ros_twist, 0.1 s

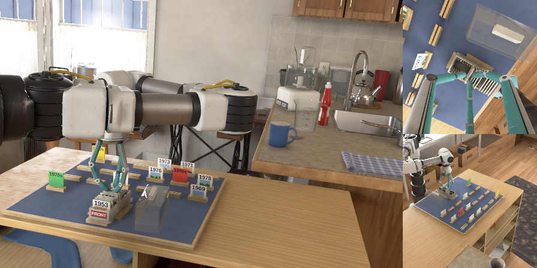R 284 -444 78, 2 -3 -100, -69 72 -4, 20, tips 0 -18 199, 13 8 199, -13 8 199. Base. Camera -772 -22 561, 80 -54 -27, -54 -84 8

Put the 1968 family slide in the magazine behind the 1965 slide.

twist: {linear: {x: -0.002, y: -0.001, z: 0.008}, angular: {x: 0.00, y: 0.00, z: 0.00}}
gripper: {position: 0.028}
thumb: {thumb_x: 0.000, thumb_y: 0.000, thumb_z: 0.000}
index: {index_x: 0.000, index_y: 0.000, index_z: 0.000}
middle: {middle_x: 0.000, middle_y: 0.000, middle_z: 0.000}
cmd_vel: {linear: {x: 0.000, y: 0.000}, angular: {z: 0.00}}
